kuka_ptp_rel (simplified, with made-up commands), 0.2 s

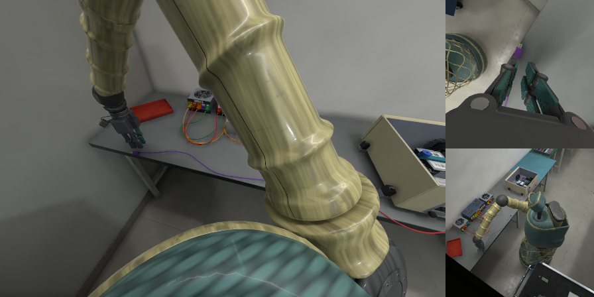R joints 142 -13 23 96 -6 -45 -35, 724 90 60, 0 0 -100, 90 -43 0, 18. Torso joints 478. Base. Head -27 46. Camera 122 -36 527, 62 -31 -72, -45 -89 0

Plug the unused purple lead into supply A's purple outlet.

PTP_REL {A1 -0.04, A2 -0.19, A3 0.12, A4 0.04, A5 0.05, A6 0.15, A7 0.18}
